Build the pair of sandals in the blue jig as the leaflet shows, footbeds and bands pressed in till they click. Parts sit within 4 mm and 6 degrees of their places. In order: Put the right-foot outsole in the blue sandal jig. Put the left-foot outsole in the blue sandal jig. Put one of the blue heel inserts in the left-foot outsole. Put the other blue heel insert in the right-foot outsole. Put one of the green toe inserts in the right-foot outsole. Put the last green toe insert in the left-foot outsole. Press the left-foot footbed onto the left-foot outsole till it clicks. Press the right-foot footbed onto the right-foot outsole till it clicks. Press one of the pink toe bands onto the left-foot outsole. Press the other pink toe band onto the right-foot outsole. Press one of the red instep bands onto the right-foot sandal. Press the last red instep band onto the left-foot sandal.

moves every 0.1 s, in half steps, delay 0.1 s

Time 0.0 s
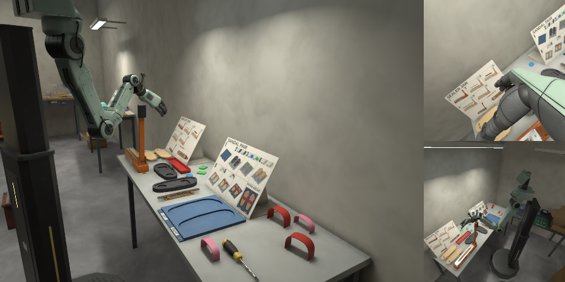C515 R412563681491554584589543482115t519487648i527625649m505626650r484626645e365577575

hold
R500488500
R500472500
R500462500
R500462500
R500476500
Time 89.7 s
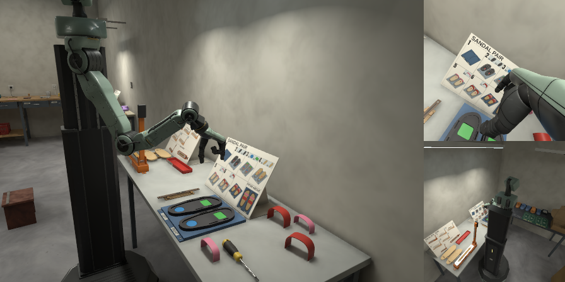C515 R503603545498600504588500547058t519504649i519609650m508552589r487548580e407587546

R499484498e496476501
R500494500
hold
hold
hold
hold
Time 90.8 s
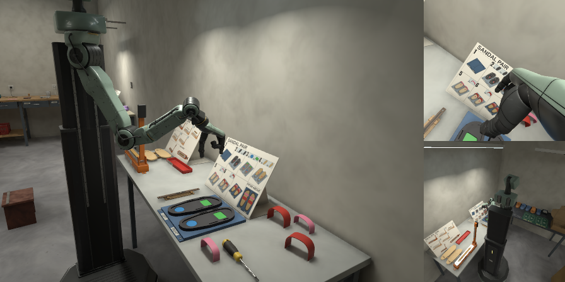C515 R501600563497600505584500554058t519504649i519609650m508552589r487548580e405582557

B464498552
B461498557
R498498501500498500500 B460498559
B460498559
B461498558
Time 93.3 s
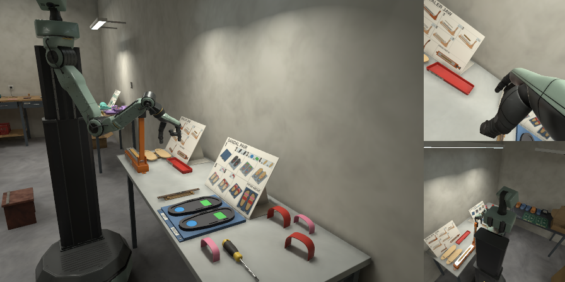C515 R444600611497600505587500550058t519504649i519609650m508552589r487548580e349582609

R502500501 B487501481
B495500492
R502502499
hold
hold
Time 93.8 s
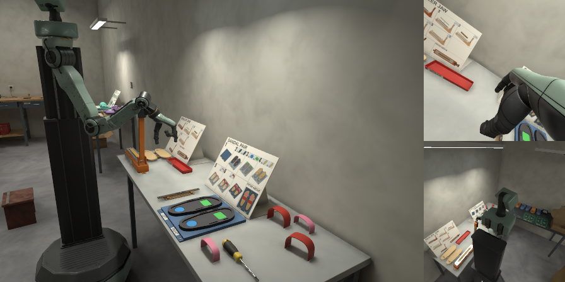C515 R440600607498600505589500545058t519504649i519609650m508552589r487548580e344582611

R499498502
hold
hold
hold
R505478517
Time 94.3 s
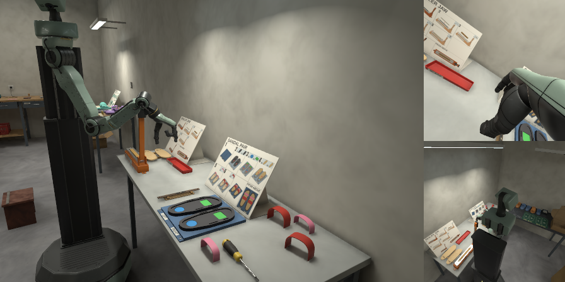C515 R440600608497600505589500545058t519504649i519609650m508552589r487548580e344582611

R508454539
R511436557505500503500
R508430568512500505500
R505428571519500509500
R501430572526500514500
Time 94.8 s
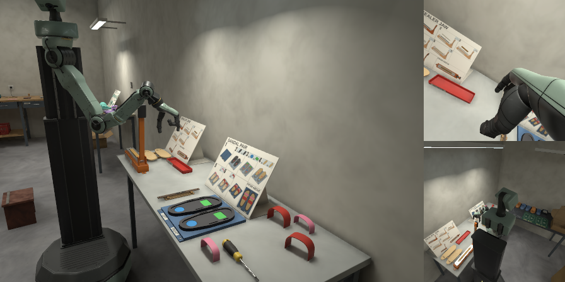C515 R442583624494599513589500545058t519504649i519609650m508552589r487548580e353577614

R495432574529500517500
R489436575531500516500
R482440577533500516500
R476446579531498516500
R467452579531498516500
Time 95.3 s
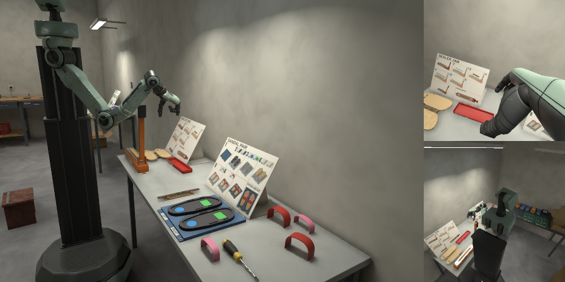C515 R438565646479589540589500546058t519504649i519609650m508552589r487548580e361572616

R459458579533500516500
R449468578531500516500
R440474578526498514500
R433480576519498509500
R429488575512500505500
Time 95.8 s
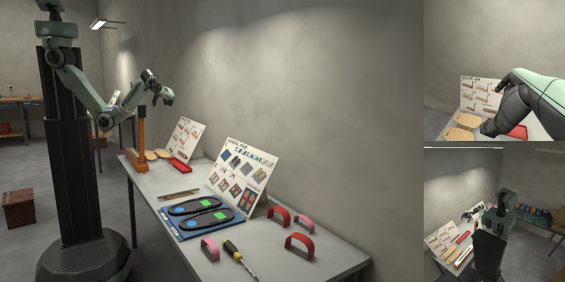C515 R425556667469575559589500546058t519504649i519609650m508552589r487548580e357576621

R425494574505500503500
R422500571502498501500
R421506569
R421512567
R420520565
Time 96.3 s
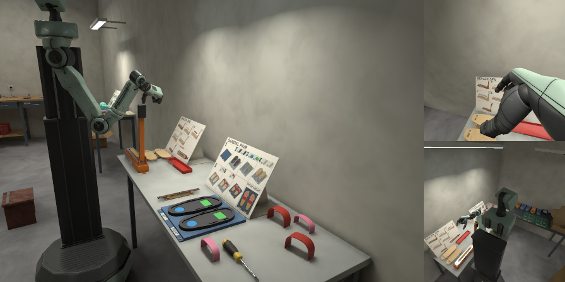C515 R403556688468572561589500546058t519504649i519609650m508552589r487548580e344583629

R422528565
R424538564
R432548562
R447558558496500499500
R464568551491500496500
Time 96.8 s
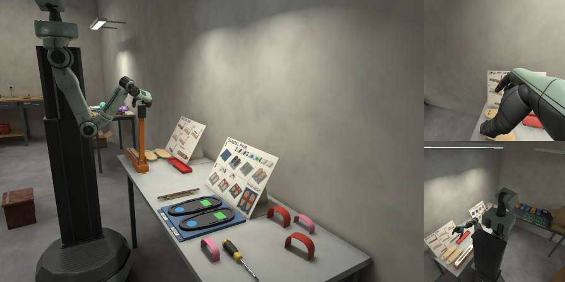C515 R383566705468573561588500547058t519504649i519609650m508552589r487548580e323591634

R487580545483500490500
R504590538475500486500
R515596531471500483500
R521598525468500482500
R522598519468500482500
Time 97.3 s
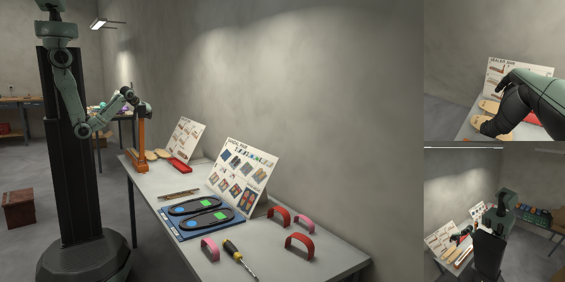C515 R383594716478589540588501547058t519504649i519609650m508552589r487548580e312593635

R521598517468500482500
R519600516466500482500
R515602517468500480500
R512604515470500481500
R508604514471502483500
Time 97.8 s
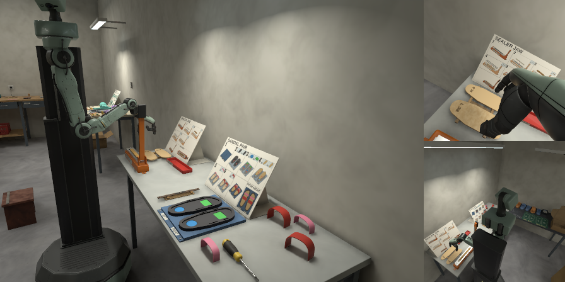C515 R388619719492599514588501548058t519504649i519609650m508552589r487548580e310593637

R504604514480502487500
R501600512489500490500
R500582508495500495500
R499560504
R501532502
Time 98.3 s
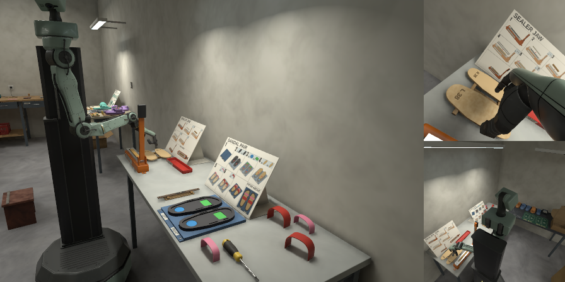C515 R389645722500600500588501547058t519504649i519609650m508552589r487548580e309593638

hold
hold
hold
R497522503
R495544505
R495544505500498500500
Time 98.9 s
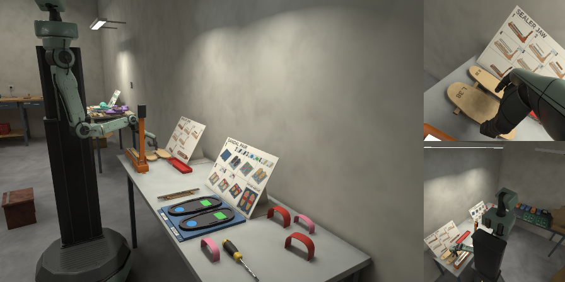C515 R388649723500600500588500547058t519504649i519609650m508552589r487548580e309593638

R497534503
R498520501
hold
hold
Rt500502500
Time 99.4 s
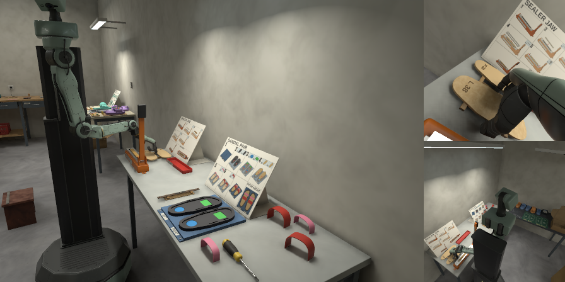C515 R387657723500600500588500548058t519504649i519609650m508552589r487548580e309593639

Rt500505500i500497500
Rt500507499i500493500
Rt500505500i500490495
Rt500504498i500492493
Rt500505501i500501501
Rt501511500i501498504m500500497r500500497
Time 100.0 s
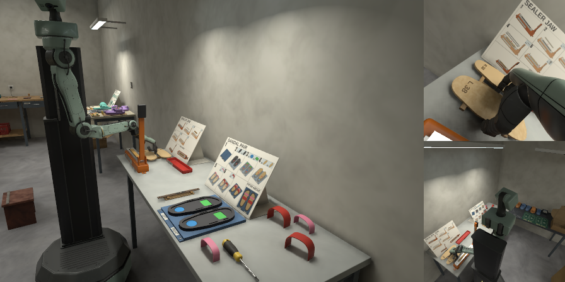C515 R388657723500600500588500548051t519507648i519602646m508552589r487548580e309593639

Rt501515500i502491504m500500496r500500496
Rt500511500i501486501
Rt500512499i501484500m500500496r500500496
Rm500500496
Rt501513499i501486500m500500496r500500497
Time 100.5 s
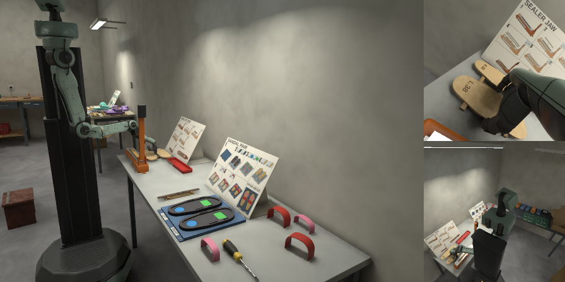C515 R388657723500600500588500548048t519511648i519604650m508552585r487548575e309593639

Rm500500496r500501497
R500496500
R500478500m500500496r500501497
R500454500
R502434501m500501497r500501497
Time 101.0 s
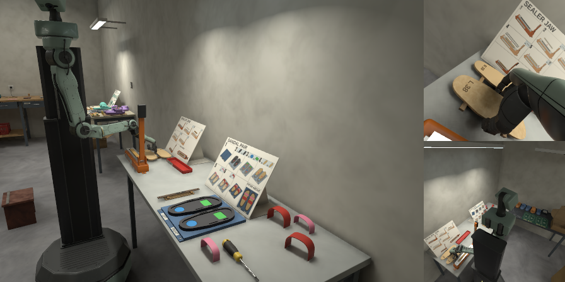C515 R388654723500600500588500548048t519511648i520604650m508552578r487550570e308593638

R504420501
R513406503502498501500
R519398503503496503500m500501499r499501499
R528396505505492505500
R535398505506490507500
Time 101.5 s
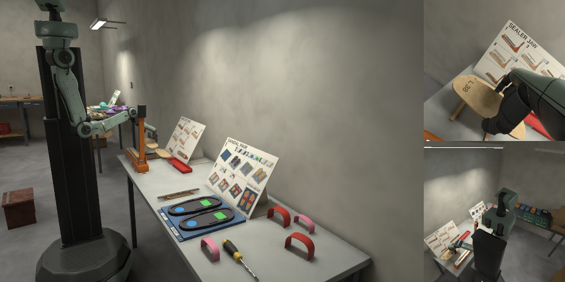C515 R390632724499600502587500549049t519511648i520604650m508554576r487551567e311592640

R541400506508488506500
R545402506508486506500
R551404505508482506500
R555408506508480506500
R559412505508480508500
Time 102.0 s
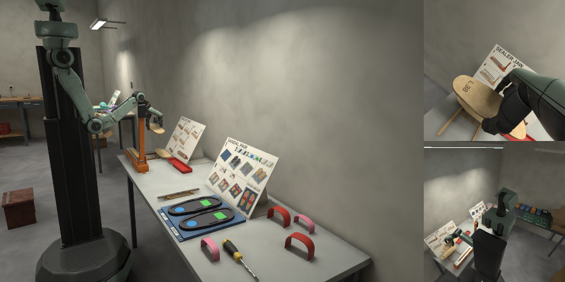C515 R401604726494599509580500560049t519511648i520604650m508554575r486551567e325588649

R563412504508478508500
R567414503506476507500
R568416500506476507500
R570420500505478505500
R574422499502478501500
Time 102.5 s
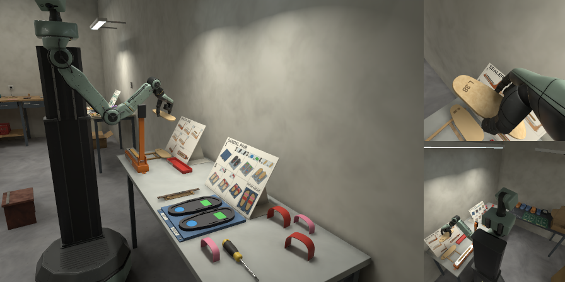C515 R421578727484598513563500577049t519511648i520604650m508554575r486551567e356570658

R577424494500478500500
R578430489500478500500
R578436483502478499500
R581442476502478499500
R577454465502478499500
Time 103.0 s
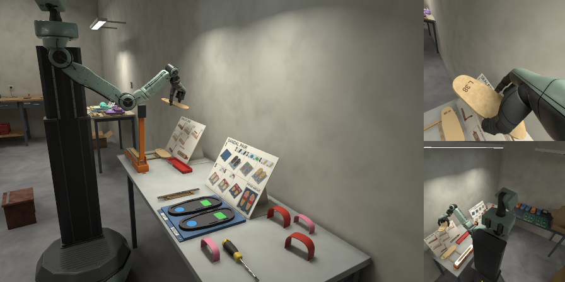C515 R442559724480598510544500590049t519511648i520604650m508554575r486551567e379546659

R570464454501480498500
R562482440499482498500
R555498429500480500500
R539512431502482499500
R524516444501486498500
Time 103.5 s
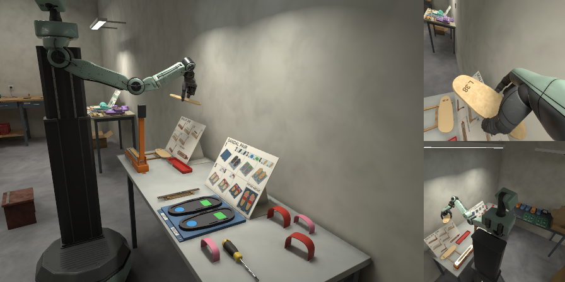C515 R460554708478597506525500597049t519511648i520604650m508554575r486551567e392526651

R512514466499492498500
R503504489
hold
hold
hold
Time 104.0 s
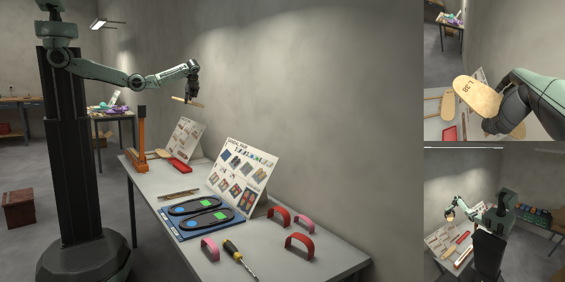C515 R462556702478598505520500598049t519511648i520604650m508554575r486551567e393524649

B502500500
B508500500
B515500500
B521500501
B528500501
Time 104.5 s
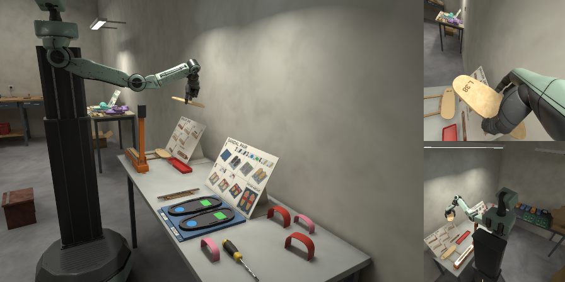C515 R463556699479598505520500598049t519511648i520604650m508554575r486551567e394524646

B535500502
B540500502
B545500502
B550500501
B554500501
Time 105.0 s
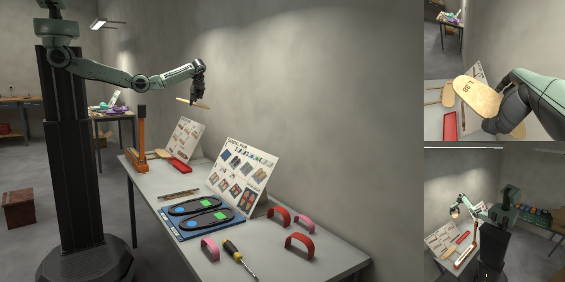C515 R474556680479598505520500598049t519511648i520604650m508554575r486551567e407524624

B557500501
B560500502
B562500502
B563500502
B563500501
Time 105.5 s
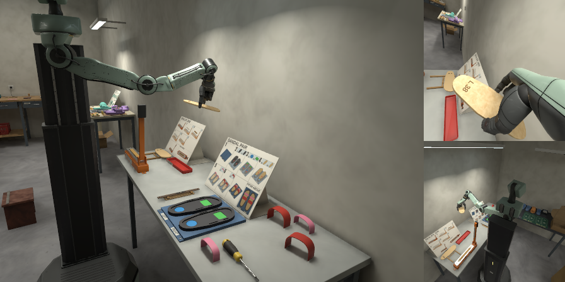C515 R488556654479598505520500598049t519511648i520604650m508554575r486551567e419524601

B562500501
B561500501
B559500502
B556500502
B553500501
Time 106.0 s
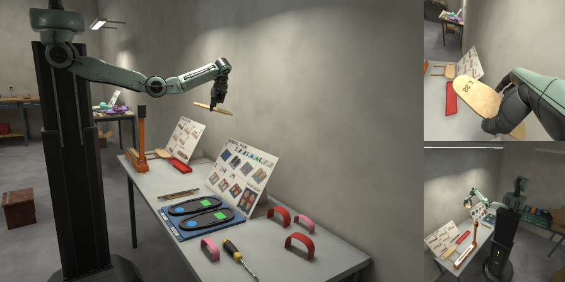C515 R506556623478598505519500598049t519511648i520604650m508554575r486551567e439524566

B549500501
B543500501
B538500501
B532500501
B526500501
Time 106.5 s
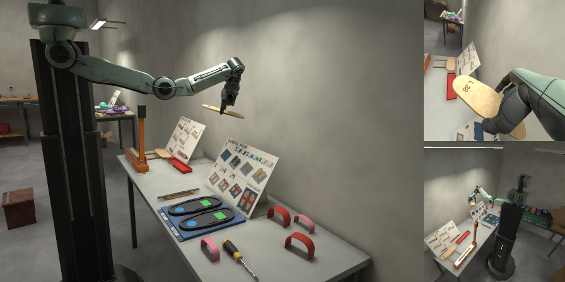C515 R518556602478598505519500598049t519511648i520604650m508554575r486551567e451524546

B519500500
B513500500
hold
hold
hold
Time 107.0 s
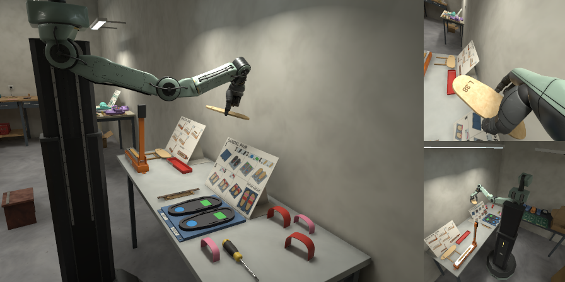C515 R522556595478598505518499598049t519511648i520604650m508554575r486551567e454524541

hold
hold
hold
hold
hold
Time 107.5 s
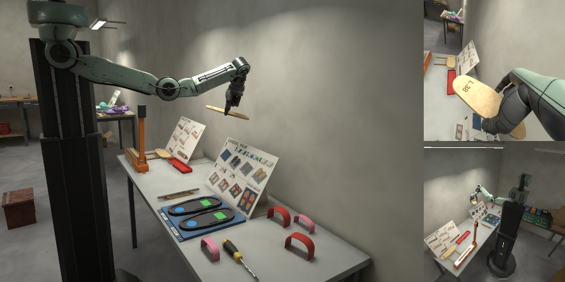C515 R522556596478598504518500598049t519511648i520604650m508554575r486551567e453524542

hold
hold
R493520481
R485544460501500502500
R477566446502500506500
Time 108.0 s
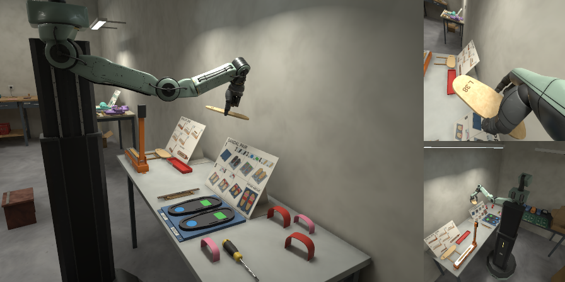C515 R521559593478598504519500598049t519511648i520604650m508554575r486551567e452530539

R472576441502500508500
R467582440
R465580441499496504500
R465580441499490502500
R464580443499482498500
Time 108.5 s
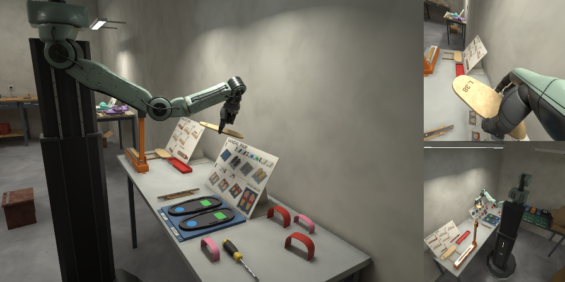C515 R513578579474597505518500598049t519511648i520604650m508554575r486551567e445546531

R464580443500476494500
R464580443500470492500
R464580441498468492500
R464580441500468492500
R464580443500468492500
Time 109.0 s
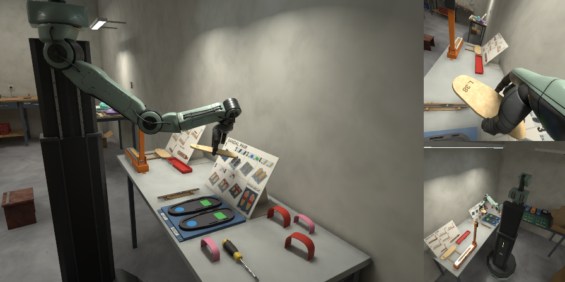C515 R504601563480598500494499600049t519511648i520604650m508554575r486551567e437558524

R465580445500468492500
R463582448502468493500
R463584448502468493500
R465584447503472489500
R465584447505476486500
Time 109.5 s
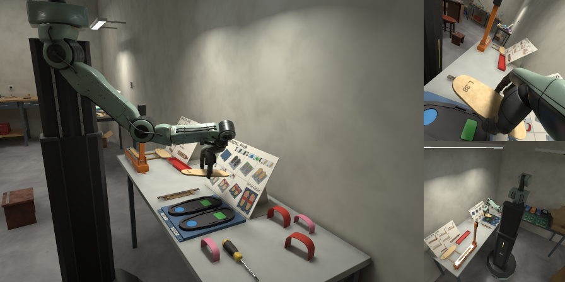C515 R494624547488599497464499593049t519511648i520604650m508554575r486551567e431565519

R466584449505484488500
R467582453503492489500
R476568463502496493500
R485550475
R492526488
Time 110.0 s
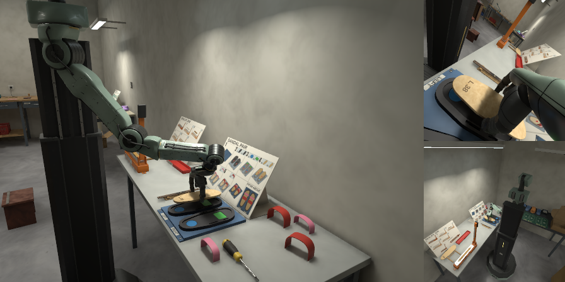C515 R485647534498600500451499587049t519511648i520604650m508554575r486551567e422573514

hold
hold
hold
R498500499504500499500
R497502497507502502500
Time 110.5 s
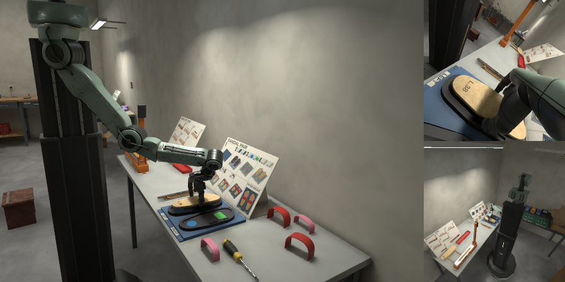C515 R484650533499600501451499587049t519511648i520604650m508554575r486551567e421573513

R498502494509502504500
R498500494509500502500
R497504495509500502500
R495504497507500502500t501510499i500490500
R498502499504500501500t500503500i500497500
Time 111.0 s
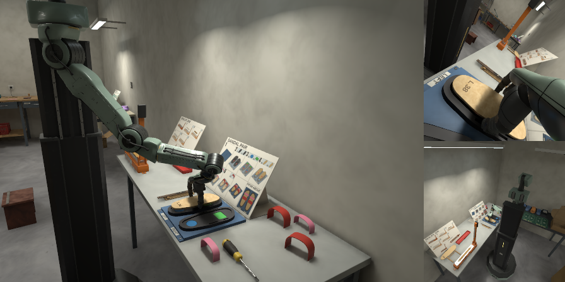C515 R484651532497600508452491587049t519511648i520604650m508554575r486551567e423572511

Rt500500501i500501500
Rt500500501
Rt500499500
Rt500498500i501500500
Rt500496500i500502500
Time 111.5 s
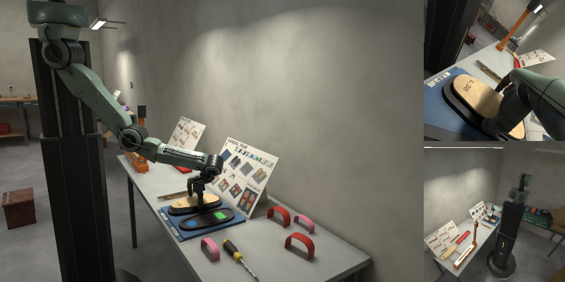C515 R483651532497599510452490587051t519511649i519606650m508554575r486551567e423572510

Rt500494500i500504500
Rt501493500i500504500
Rt501493500i500501500
Rt501493500i500498500
Ri500498500
